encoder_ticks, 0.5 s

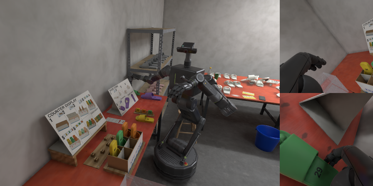R joints -17 53 70 47 62 -96 -105, 102 -754 33, -8 -15 -99, 84 52 -14, 53, tips 15 14 124, 23 82 126, 6 82 125, -9 40 60, -21 39 55. L joints 61 54 -29 122 41 -76 40, 529 253 427, 57 -6 -82, -81 9 -57, 96, tips 15 12 123, 21 -106 124, 4 -106 125, -13 -107 122, -28 -104 102. Torso joints 320. Base. Camera 1329 794 867, -62 -68 -40, -74 67 2
1853,2651,2848,2578,2759,956,851,53,15,14,124,23,82,126,6,82,125,-9,40,60,-21,39,55,2742,2657,1722,3432,2514,1181,2498,96,15,12,123,21,-106,124,4,-106,125,-13,-107,122,-28,-104,102,320,0,0,2048

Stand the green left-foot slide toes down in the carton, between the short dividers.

1801,2508,2975,2921,2782,897,1007,33,17,40,119,22,69,124,6,69,122,-9,41,57,-21,41,52,2741,2657,1722,3432,2515,1182,2498,96,15,12,123,21,-106,124,4,-106,125,-13,-107,122,-28,-104,102,320,0,0,2048
